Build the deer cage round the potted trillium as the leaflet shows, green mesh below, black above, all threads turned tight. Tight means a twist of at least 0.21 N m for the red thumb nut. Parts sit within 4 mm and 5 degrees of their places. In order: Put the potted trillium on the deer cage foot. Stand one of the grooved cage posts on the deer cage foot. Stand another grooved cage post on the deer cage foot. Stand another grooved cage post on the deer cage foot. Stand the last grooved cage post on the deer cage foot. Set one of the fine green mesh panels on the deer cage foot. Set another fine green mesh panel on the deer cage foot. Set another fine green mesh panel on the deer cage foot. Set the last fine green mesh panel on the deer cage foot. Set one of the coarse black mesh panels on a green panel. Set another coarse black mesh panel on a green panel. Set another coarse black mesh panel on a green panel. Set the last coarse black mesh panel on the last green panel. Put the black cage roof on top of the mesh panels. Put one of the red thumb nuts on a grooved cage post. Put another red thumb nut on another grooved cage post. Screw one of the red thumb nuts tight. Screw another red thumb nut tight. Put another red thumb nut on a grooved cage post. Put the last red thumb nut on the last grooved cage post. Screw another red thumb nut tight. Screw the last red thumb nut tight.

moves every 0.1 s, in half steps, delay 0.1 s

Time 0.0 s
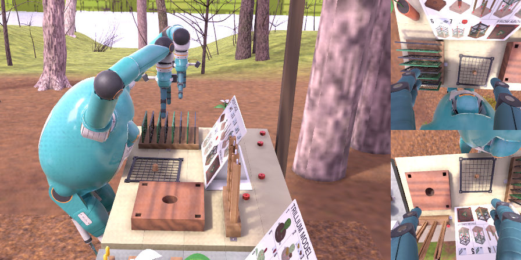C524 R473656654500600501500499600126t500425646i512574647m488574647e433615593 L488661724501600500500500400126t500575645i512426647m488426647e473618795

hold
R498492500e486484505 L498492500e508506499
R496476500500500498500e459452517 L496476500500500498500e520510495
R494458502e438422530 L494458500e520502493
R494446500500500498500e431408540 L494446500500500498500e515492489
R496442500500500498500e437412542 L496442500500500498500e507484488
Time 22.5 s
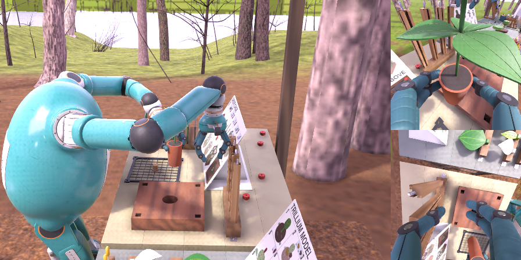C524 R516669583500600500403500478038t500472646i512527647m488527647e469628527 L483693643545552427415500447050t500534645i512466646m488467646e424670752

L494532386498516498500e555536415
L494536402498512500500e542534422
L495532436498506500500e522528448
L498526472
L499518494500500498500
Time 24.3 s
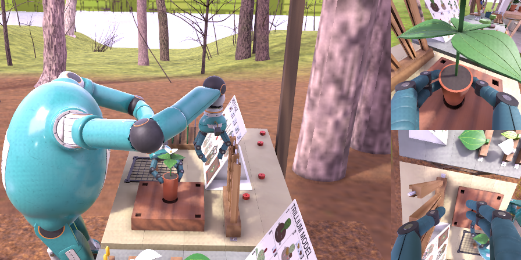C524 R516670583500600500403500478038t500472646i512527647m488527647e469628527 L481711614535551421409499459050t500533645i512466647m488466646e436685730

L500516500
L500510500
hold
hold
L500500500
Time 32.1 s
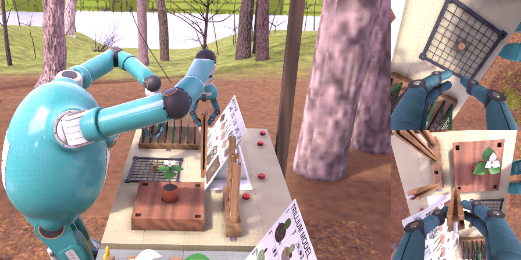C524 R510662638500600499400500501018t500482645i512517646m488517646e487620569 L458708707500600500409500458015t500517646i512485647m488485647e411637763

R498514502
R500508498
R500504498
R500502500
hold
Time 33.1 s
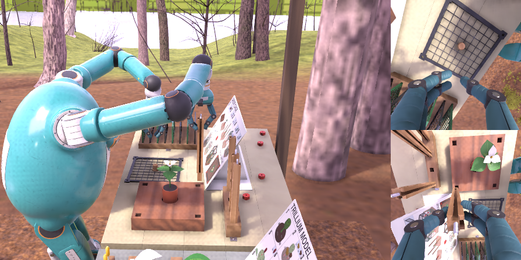C524 R507668639500600500400500501018t500482645i512517646m488517646e488622569 L458708707500600500409500458015t500517646i512485647m488485647e411637763

R496526496
R498522500
R500516500
R500512500
hold
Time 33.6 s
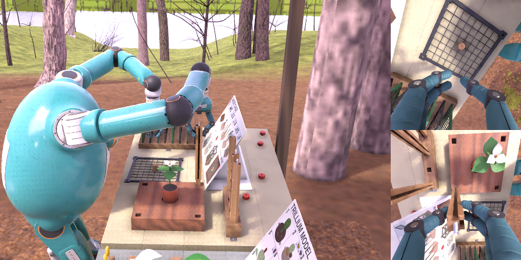C524 R506674638500600500400500499018t500482645i512517646m488517646e488625566 L458708707500600500409500458015t500517646i512485647m488485647e411637763

hold
hold
hold
R500520500
R500538500
R500536500
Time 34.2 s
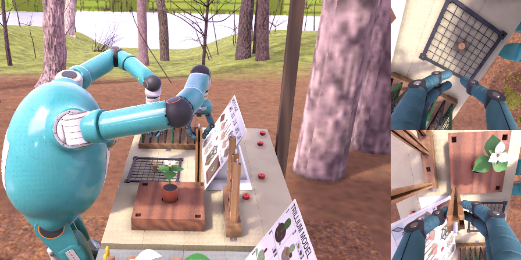C524 R506678638500600500400500499018t500482645i512517646m488517646e489627566 L458708707500600500409500458015t500517646i512485647m488485647e411637763

R500524500
R498512500
hold
R500504500
hold
Rt500518492i500486495m500486495
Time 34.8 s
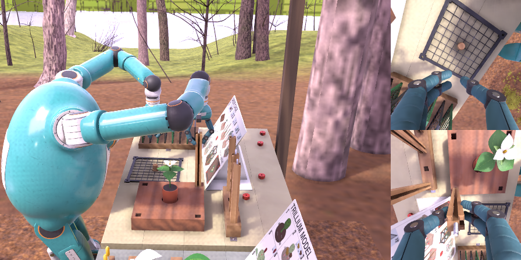C524 R506682638500600500400500499018t500482645i512517646m488517646e489629566 L458708707500600500409500458015t500517646i512485647m488485647e411637763

Rt500506498i500495499m500495499
R500502500t500499500i500501500m500501500
R500500500t500498500i500502500m500502500
R500496500t500497500i500503500m500503500
R500474500t500496500i500504500m500504500
R500450500t500492500i500508500m500507500
R500442498t500494500
R504444496m500505500
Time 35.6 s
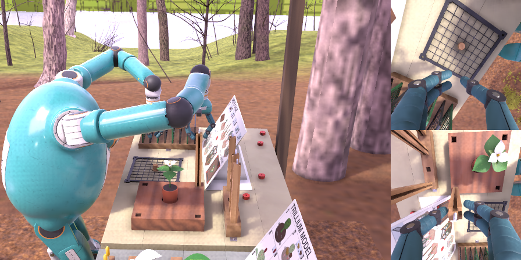C524 R506675638500600500400500499032t500474645i512524647m488523647e489627566 L458707707500600500409500458015t500517646i512485647m488485647e411637763

R515448483i500502500
R529450463
R545454438
R557458419500502500500e484484457
R565470408
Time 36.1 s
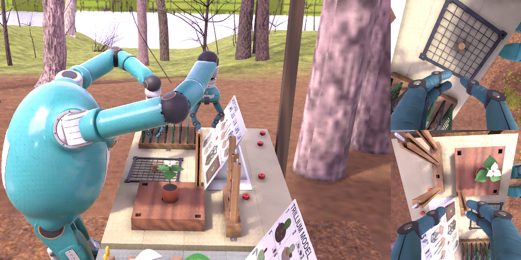C524 R514661628500600500400500499038t500472645i512527647m488527647e486621562 L458708707500600500409500458015t500517646i512485647m488485647e411637763

R568484406
R570500406
R568512408
R558522421
R543526440
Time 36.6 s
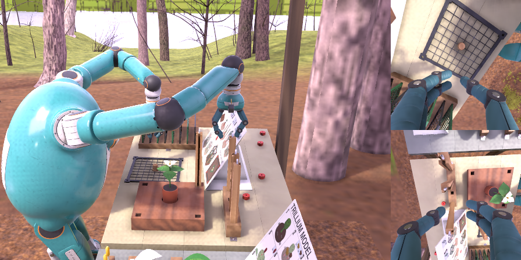C524 R533659602500600500400500500038t500472645i512527647m488527647e483622551 L458708707500600500409500458015t500517646i512485647m488485647e411637763

R525526466
R509524489
R502518500
R500510500
R500504500500502500500
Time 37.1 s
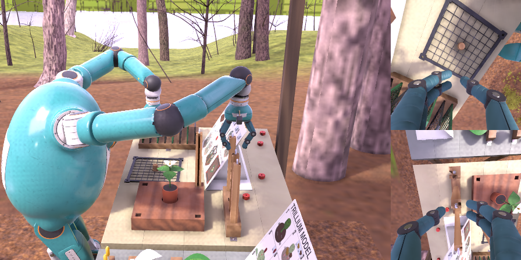C524 R537665596500600500400500500038t500472645i512527647m488527647e483625548 L458708707500600500409500458015t500517646i512485647m488485647e411637763

hold
R500502502
hold
hold
hold
R498518500
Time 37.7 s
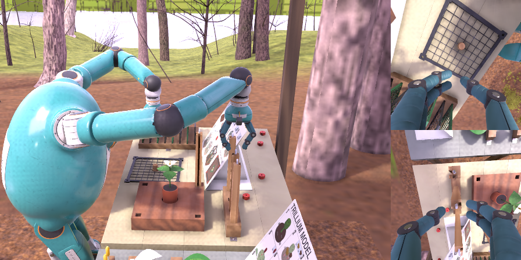C524 R537666596500600500400500501038t500472645i512527647m488527647e483626548 L458708707500600500409500458015t500517646i512485647m488485647e411637763

R498538502
R500552500
R500554500
R500550500
R500540500
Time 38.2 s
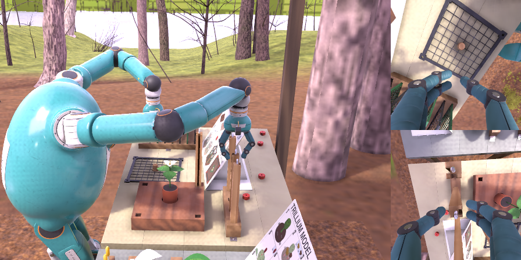C524 R537676596500600500400500501038t500472645i512527647m488527647e483630546 L458708707500600500409500458015t500517646i512485647m488485647e411637763

R500522500
hold
hold
Rt500504500i500496500m500496500
Rt500505500i500495500m500495500
Ri500495500m500495500
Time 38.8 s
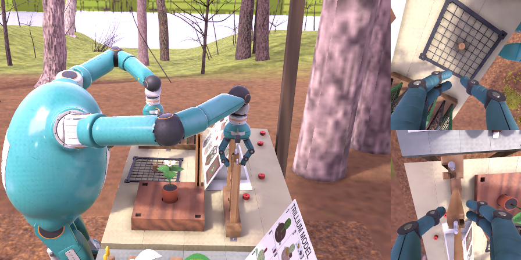C524 R537681596500600500400500501037t500473645i512527647m488527647e483632545 L458707707500600500409500458015t500517646i512485647m488485647e411637763

Rt500505500i500495500m500495500
Rt500505500i500495500m500495500
Rt500505500i500495500m500495500
Rt500505500i500495500m500495500
Rt500501500i500499500m500499500
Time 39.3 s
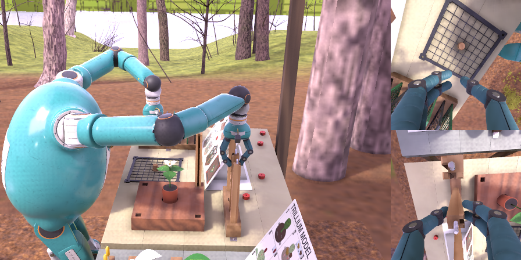C524 R537681596500600500400500501022t500480646i512519647m488519647e483632545 L458708707500600500409500458015t500517646i512485647m488485647e411637763

Rt500509497i500493498m500493498
Rt500518492i500487495m500486495
Rt500524488i500481492m500481492
hold
Rt500523489i500481492m500481492
hold
R500500500
R500496500
R500472500
R500446500e497472508
R498438500
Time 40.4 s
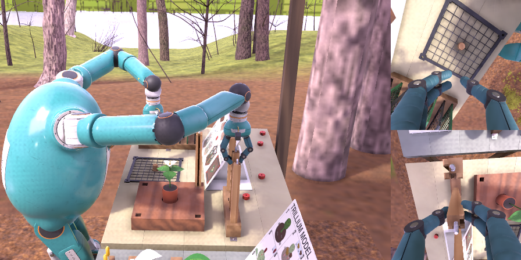C524 R537677596500600500400500501018t500482645i512517646m488517646e483631546 L458708707500600500409500458015t500517646i512485647m488485647e411637763

R492444499
R467448491
R438452481
R409464470
R393480465
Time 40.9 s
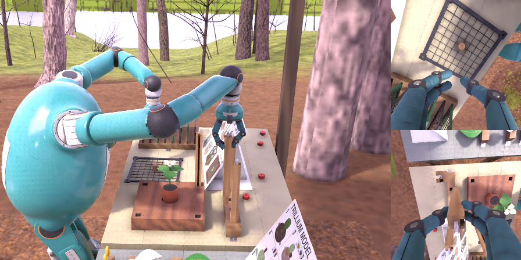C524 R527663593500600500400500501018t500482645i512517646m488517646e479624542 L458708707500600500409500458015t500517646i512485647m488485647e411637763

R399500464
R417514469500502502500
R450520482
R477520492
R494516499
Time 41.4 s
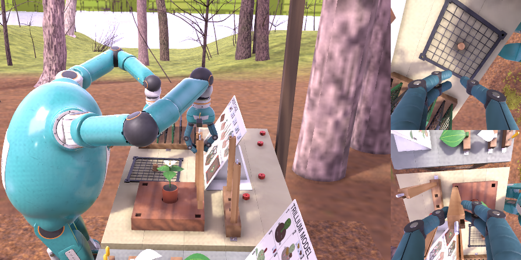C524 R506664586501600500400501501018t500482645i512517646m488517646e466623526 L458708707500600500409500458015t500517646i512485647m488485647e411637763

R500510500
R500506500
hold
hold
hold
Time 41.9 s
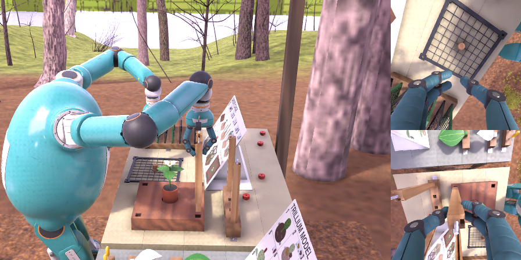C524 R506667586500600500400500501018t500482645i512517646m488517646e465623525 L458708707500600500409500458015t500517646i512485647m488485647e411637763

hold
R504520502500498502500
R506538501500496504500
R504538502
R500526500
R498514500
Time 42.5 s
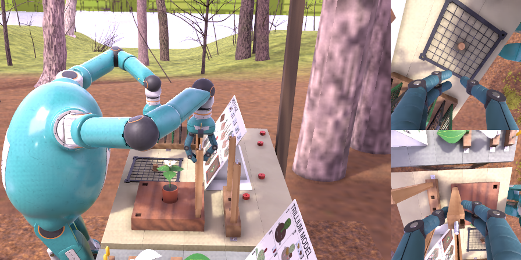C524 R507673586498600500400498500018t500482645i512517646m488517646e466625525 L458708707500600500409500458015t500517646i512485647m488485647e411637763

R498506500
R500502500
hold
hold
hold
R500518500
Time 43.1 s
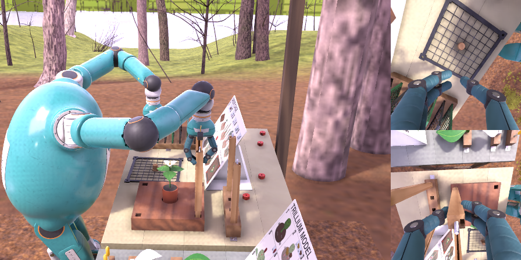C524 R506675586498600500400498500018t500482645i512517646m488517646e466626525 L458708707500600500409500458015t500517646i512485647m488485647e411637763

R500536500
R500536500e498502496
R500524500
R500512500
hold
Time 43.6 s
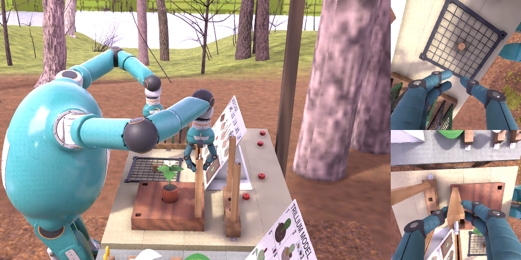C524 R506682586498600500400498500018t500483645i512517646m488517646e466627524 L458707707500600500409500458015t500517646i512485647m488485647e411637763

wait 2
Rt500517493i500485495m500485495
R500502500t500506498i500495499m500495499
R500500500t500499500i500501500m500501500
R500496500t500498500i500502500m500502500
R500472500t500497500i500503500m500503500
R500448500t500496500i500504500m500504500
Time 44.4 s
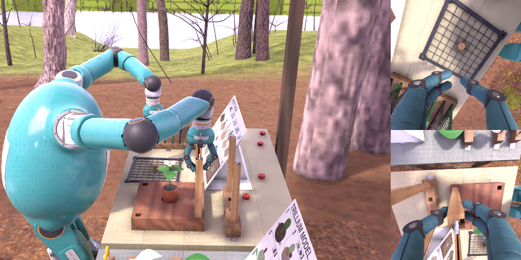C524 R506681586498600500400498500023t500480645i512520647m488520647e466627524 L458708707500600500409500458015t500517646i512485647m488485647e411637763

R500440502t500492500i500507500m500507500
R502446506t500494500
R516450523
R532452543
R548454568
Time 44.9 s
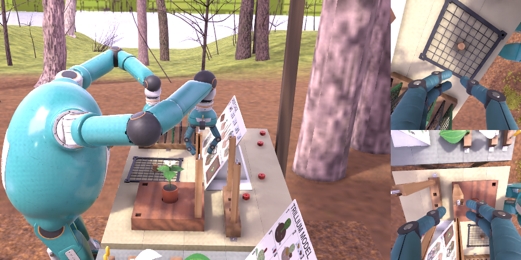C524 R509665589498600500400498500037t500473645i512527647m488527647e468624527 L458707707500600500409500458015t500517646i512485647m488485647e411637763

R560458587
R567470601500500498500e557482610
R569486603e548488612
R569502601500500496500
R566518597500502496500
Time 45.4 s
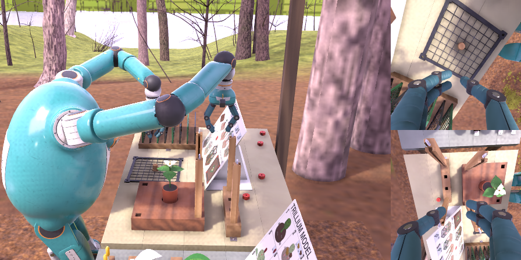C524 R526657615498600500400498500037t500473645i512527647m488527647e483620554 L458707707500600500409500458015t500517646i512485647m488485647e411637763

R557524579
R541528559
R525528532
R509524511
R502516502
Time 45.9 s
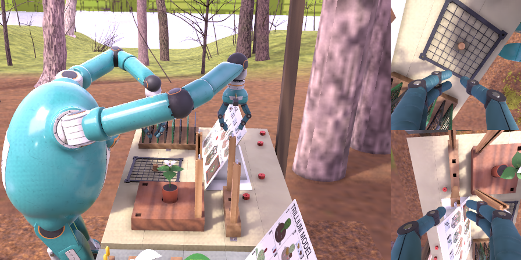C524 R537664631499600500400499501037t500473645i512527647m488527647e489623578 L458708707500600500409500458015t500517646i512485647m488485647e411637763

R500510500500500498500
R500506500
hold
hold
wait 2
R500520500
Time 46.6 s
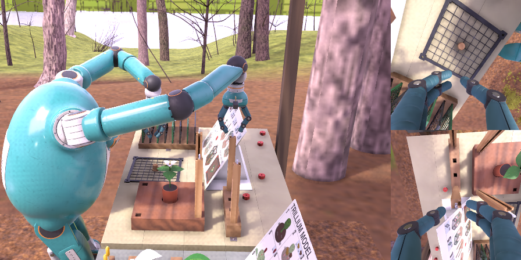C524 R537666631500600500400500501037t500473645i512527647m488527647e489625577 L458708707500600500409500458015t500517646i512485647m488485647e411637763

R500540498
R502554498
R502554498
R500550500
R498540500
